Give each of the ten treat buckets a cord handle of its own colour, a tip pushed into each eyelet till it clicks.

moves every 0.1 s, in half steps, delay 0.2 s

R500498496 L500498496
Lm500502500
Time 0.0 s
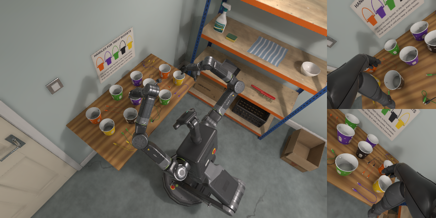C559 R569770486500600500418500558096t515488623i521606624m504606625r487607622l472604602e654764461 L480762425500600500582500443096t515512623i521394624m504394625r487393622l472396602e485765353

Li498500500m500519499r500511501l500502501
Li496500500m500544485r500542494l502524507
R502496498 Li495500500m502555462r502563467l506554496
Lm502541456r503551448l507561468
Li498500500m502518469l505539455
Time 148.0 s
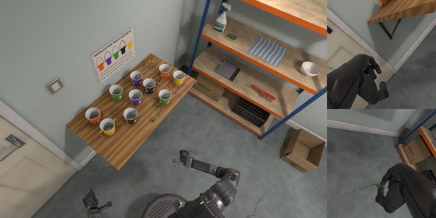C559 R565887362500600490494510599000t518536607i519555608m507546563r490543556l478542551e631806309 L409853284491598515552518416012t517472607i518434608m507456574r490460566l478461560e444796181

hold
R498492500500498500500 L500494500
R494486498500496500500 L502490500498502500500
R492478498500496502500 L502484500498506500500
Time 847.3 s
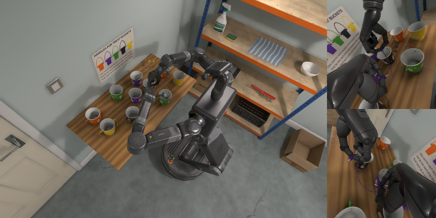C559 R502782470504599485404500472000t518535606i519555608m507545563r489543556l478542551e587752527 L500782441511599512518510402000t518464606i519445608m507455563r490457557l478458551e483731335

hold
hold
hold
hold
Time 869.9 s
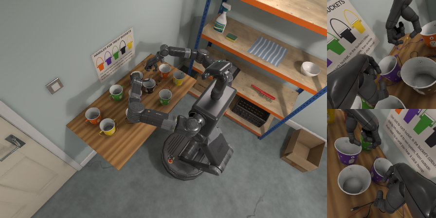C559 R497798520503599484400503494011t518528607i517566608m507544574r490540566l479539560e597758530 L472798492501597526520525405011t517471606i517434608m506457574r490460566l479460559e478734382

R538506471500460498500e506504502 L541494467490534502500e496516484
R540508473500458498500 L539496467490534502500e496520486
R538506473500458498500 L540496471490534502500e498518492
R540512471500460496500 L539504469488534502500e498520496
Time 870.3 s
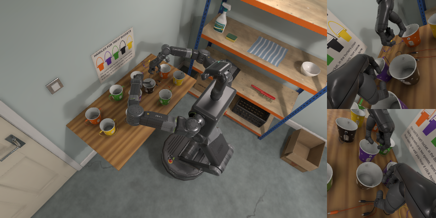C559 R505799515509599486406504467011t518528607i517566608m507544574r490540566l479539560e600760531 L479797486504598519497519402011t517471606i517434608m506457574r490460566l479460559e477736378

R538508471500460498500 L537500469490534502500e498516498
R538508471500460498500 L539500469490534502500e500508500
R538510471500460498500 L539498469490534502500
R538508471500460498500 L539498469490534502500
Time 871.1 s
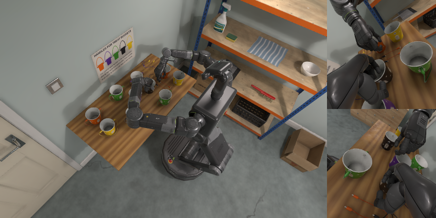C559 R521803504517598495441506420011t518528607i517566608m507544574r490540566l479539560e601762530 L495798473505600502450504413011t517471606i517434608m506457574r490460566l479460559e477740376

R514502488500486498500 L516498488496512500500
R508500492500492498500 L508498494498506500500
R504498496 L504498496
hold
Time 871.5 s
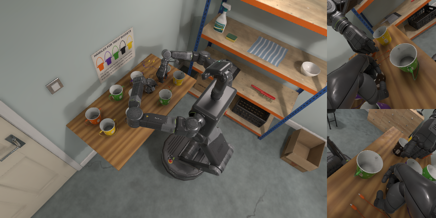C559 R525804502518598498453507412011t518528607i517566608m507544574r490540566l479539560e600763530 L499798470504600497440501420011t517471606i517434608m506457574r490460566l479460559e477741377

hold
hold
B499496500
B496484500
B492471500
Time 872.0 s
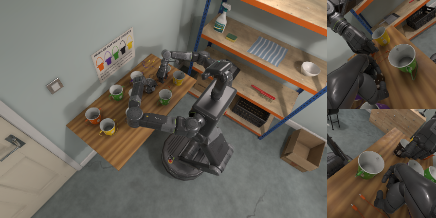C559 R525804502519598498454507412011t518528607i517566608m507544574r490540566l479539560e601763530 L499798470504600497440500420011t517471606i517434608m506457574r490460566l479460559e477741378

B490464499
L512496508498500502500 B491468499
L502498500 B495481499
hold
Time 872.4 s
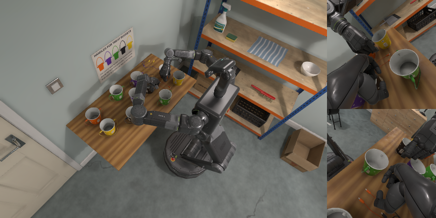C559 R534804508519598498454507412011t518528607i517566608m507544574r490540566l479539560e610763537 L508798477505600497440501420011t517471606i517434608m506457574r490460566l479460559e485740384

hold
hold
hold
hold
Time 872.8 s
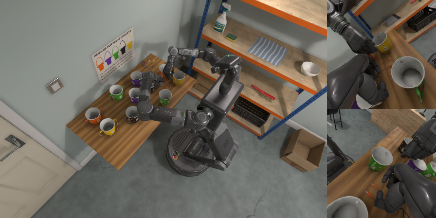C559 R538804511519598498453507412011t518528607i517566608m507544574r490540566l479539560e612763540 L511798480504600497440500420011t517471606i517434608m506457574r490460566l479460559e489741387

hold
hold
hold
hold
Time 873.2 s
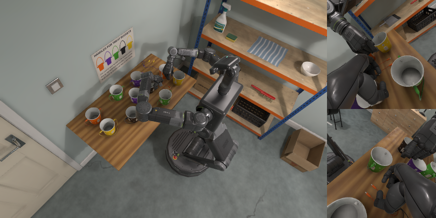C559 R538804512519598498453507412011t518528607i517566608m507544574r490540566l479539560e613763540 L512798480504600497440500420011t517471606i517434608m506457574r490460566l479460559e489740387

hold
R502502498
R504518498500502500500
R504542498
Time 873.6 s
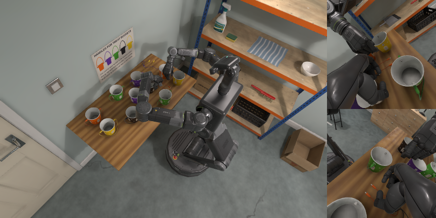C559 R538804511519598498454507412011t518528607i517566608m507544574r490540566l479539560e613763540 L512798480504600497440500420011t517471606i517434608m506457574r490460566l479460559e489741387

R504568498500502500500
R502586498500502502500
R502594498
R502594498
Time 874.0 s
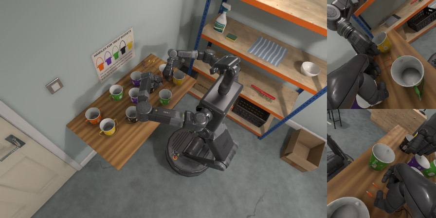C559 R538812511519598497453507412011t518528607i517566608m507544574r490540566l479539560e614767539 L512798480504600497440500420011t517471606i517434608m506457574r490460566l479460559e489741387

R502582498e496530486
R500570498e494522488
R500548498
R502532498
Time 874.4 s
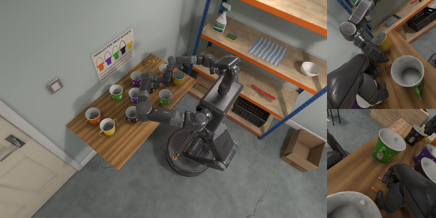C559 R538831511519598497452506412011t518528607i517566608m507544574r490540566l479539560e614775536 L512798480504600497440500420011t517471606i517434608m506457574r490460566l479460559e489740387

R502516498
R500510498
hold
hold
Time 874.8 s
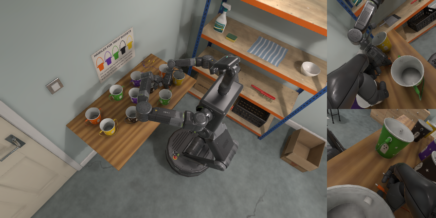C559 R538838511518598497452506413011t518528607i518565607m507544574r490540566l479539560e614777535 L512798480504600497440500420011t517471606i517434608m506457574r490460566l479460559e489740387

hold
hold
hold
hold
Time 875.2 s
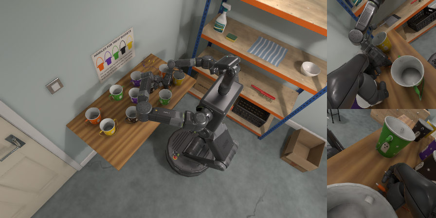C559 R538839511518598497452506412011t518528607i517566608m507544574r490540566l479539560e614778534 L512798480504600497440500420011t517471606i517434608m506457574r490460566l479460559e489741387

hold
hold
hold
hold
